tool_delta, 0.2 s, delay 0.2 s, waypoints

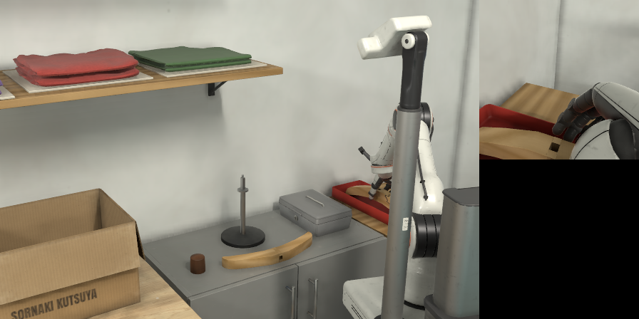R 554 911 2262, -20 86 47, 84 -9 53, 62, tips 21 24 177, 30 108 178, 5 108 178, -18 108 173, -39 110 155. Base. Camera 983, 0 32 95, 100 1 0

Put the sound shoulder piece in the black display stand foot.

R502501494500500500499t500501500i500500500m500500500r500500500l500501500 B500500500
